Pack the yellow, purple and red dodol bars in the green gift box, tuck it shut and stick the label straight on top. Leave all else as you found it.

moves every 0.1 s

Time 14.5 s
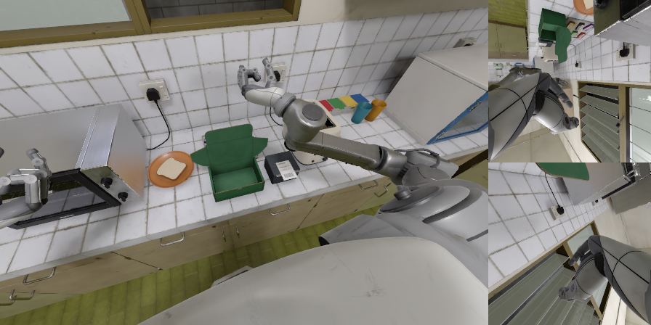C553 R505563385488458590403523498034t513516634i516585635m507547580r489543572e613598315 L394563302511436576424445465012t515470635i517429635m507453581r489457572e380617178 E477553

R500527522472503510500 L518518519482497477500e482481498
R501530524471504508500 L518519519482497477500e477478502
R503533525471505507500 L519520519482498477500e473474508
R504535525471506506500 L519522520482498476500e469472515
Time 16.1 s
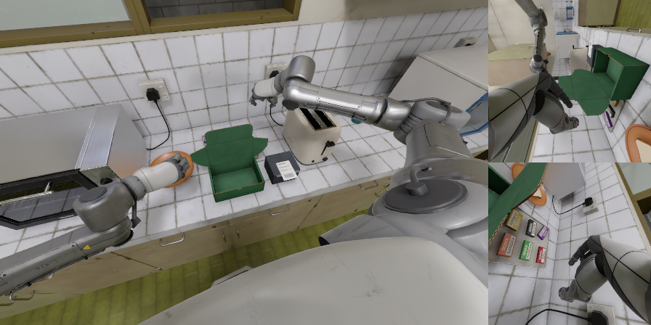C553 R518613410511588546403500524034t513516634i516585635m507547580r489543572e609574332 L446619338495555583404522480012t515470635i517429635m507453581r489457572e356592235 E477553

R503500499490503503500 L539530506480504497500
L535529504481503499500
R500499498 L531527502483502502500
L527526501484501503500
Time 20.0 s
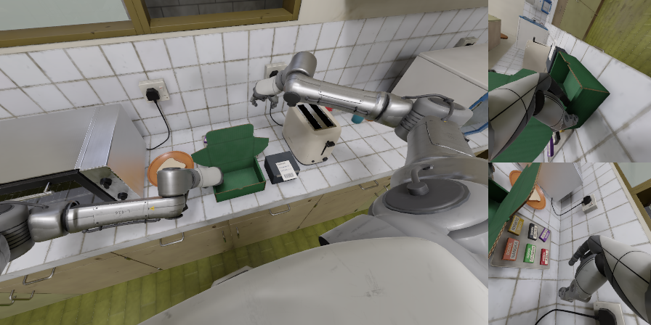C553 R518613410510591541403499526034t513516634i516585635m507547580r489543572e609572333 L466658346487587548403499474003t516464634i517438635m507453581r489457572e375591274 E477553

Lt500501500i500505500
Li500505500
Lt500495499i500503499m500500499r500500499
Lt501490498i501506497m500500497r500500497
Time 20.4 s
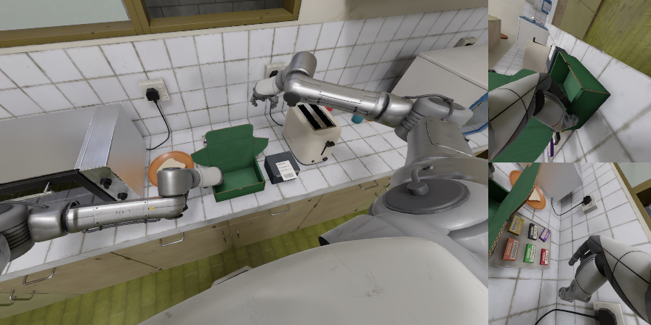C553 R518613410510591541403499526034t513516634i516585635m507547580r489543572e609572333 L466658346487587548403499474001t516465634i518441636m507453580r489456571e375591274 E477553

Lt501487496i502510495m500500496
Lt501489497r500500497
Lt501489497i502511496m500500497r500500497
Lt501490497m500500497r500500497
Lt501489497m500500497r500500497
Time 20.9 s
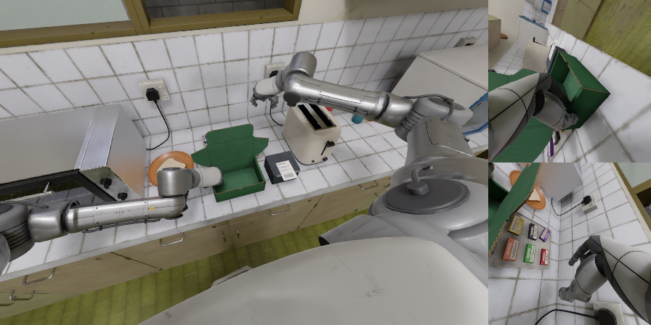C553 R518613410510591541403499526034t513516634i516585635m507547580r489543572e609572333 L466658346487587548403499474000t516462634i518441635m507452574r489456566e375591274 E477553

Lt501489497i502512496m500500497r500499497
R498500498499501500500t500503500i500497500 L497499496500498500500t501482494i503518493m500500497r500499497
R495503496498503502500i501496500m500500499r500500499 L495499491500496500500t502478492i504522490m500500497r500499497
R491507493496507504500t500499500i500500501m499500500 L490499482500492500500t502478492i504522490m500500497
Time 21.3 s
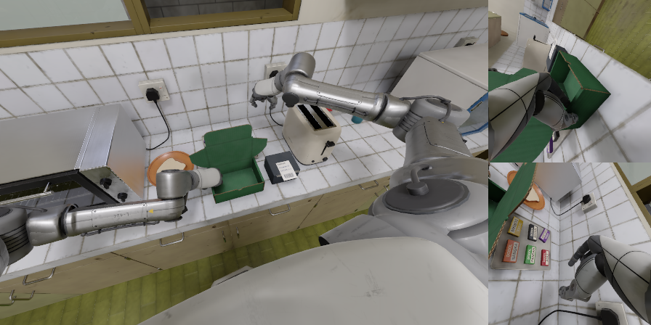C553 R517615409510592539404498529030t513518634i516582635m507547580r489543571e608573333 L465658344485587547405499470000t516462634i518442635m507452571r489455562e374592273 E477553

R487512491494510506500t500501500i500499500 L485499473501488500500t502477492m500500497r500499498e490516474
R483515489492513508500t500505499i500494499m500500499 L481499468501486500500t502477492m500499498
R482517488492514508500t500499500i500499500m500501500 L478500466500486500500t502478492m500499498r499498499
R482518488492514509500t500501500 L475500468500487500500t502478492
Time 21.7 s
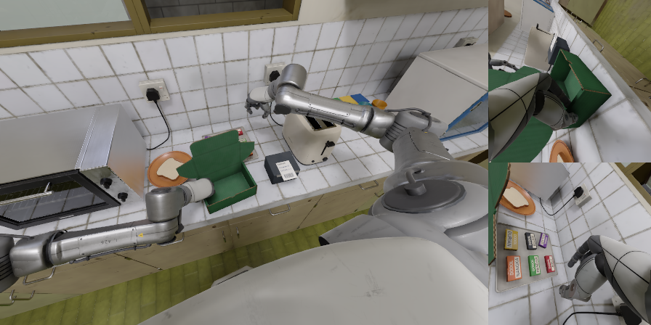C553 R512621405506596528410493544027t514520634i516580635m507547579r489543571e604581333 L458658333477587544411500455000t516462634i518442635m507451568r489454560e370599260 E477553

R482517489491514509500t500499500m500500501 L471500471500489500500t502478492
R482518489491515509500 L468500473500491501500t502478492
R482518488491515508500 L467500475500492501500t502478491
R483519488492514508500 L466499477500493500500t502478491
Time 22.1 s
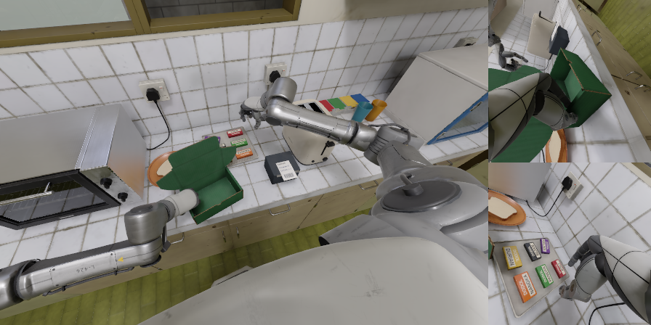C553 R503630400497599513425489565029t513519634i516582636m507547580r489543571e599593331 L443658321471587541419500442000t516462634i518442635m507451567r488453560e363601245 E477553

R483517488492514509500 L465499479500495500500t502478491e481486468
R483518488492514509500 L463500481500496500500t502478492e481482469
R483518488491515509500 L461500483500497501500t502478492e482480469
R483519488491515509500 L462500486500497501500t502478492e483479471
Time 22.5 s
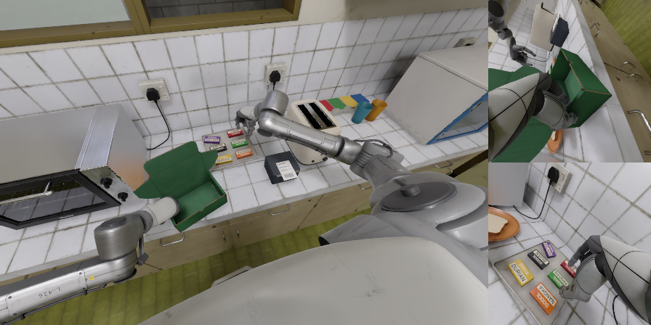C553 R496637395486599502442490581029t513519634i516582636m507547580r489543571e593604328 L427658314468586539422500437000t516462634i518442635m507451567r488453560e355594231 E477553

R483518488492514509500 L465499488500497500500t502478492
R483519488492514508500 L471499490t502477491
R484519488491514508500 L480500492t502477491
R485518488491514509500 L490500496t502477491
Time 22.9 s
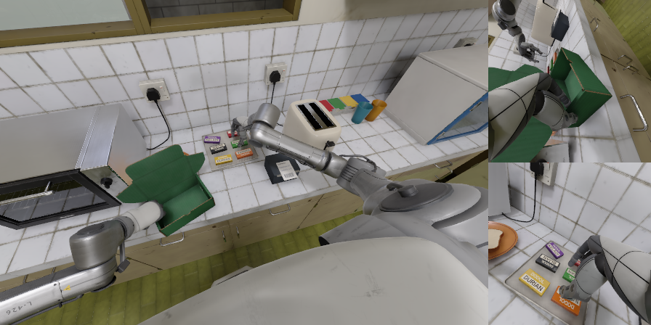C553 R488645391473596494460495592029t513519634i516582636m507547580r489543571e585615322 L417658310468587538423500436000t516462634i518442635m507451567r488453560e351587221 E477553

R485518489492513509500 Lt502477491
R488514492494511506500 L500499499t502477491
R492509494496507504500 Lt502477491
R496504496498504502500 Lt502477491
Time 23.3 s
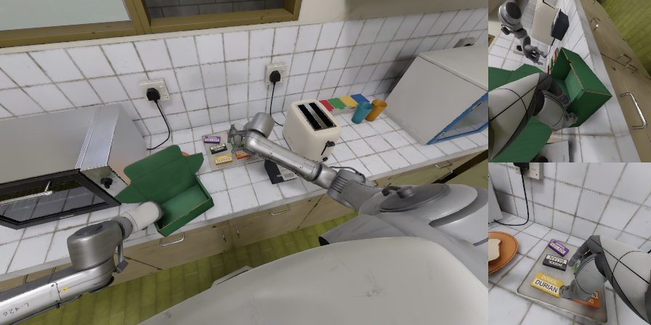C553 R483651388464593490473500596029t513519634i516582636m507547580r489543571e579623317 L416658310468587538423500436000t516462634i518442635m507451567r488453560e351586221 E477553

Lt502477491
Lt502477491
Lt502477491
Lt502477491
Lt502477491
Lt502477491
L501499500t502477491
Lt502477491
Lt502477491
Lt502477491
Lt502477491
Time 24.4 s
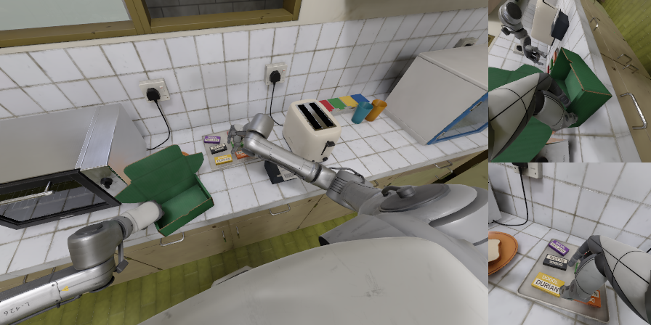C553 R483651388464593490474500597029t513519634i516582636m507547580r489543571e578624316 L417658310468587538423500436000t516462634i518442635m507451567r488453560e351587221 E477553

R499504498 Lt502477491
R492518496 Lt502477491
R485531494 Lt502477491
R482535493 Lt502477491
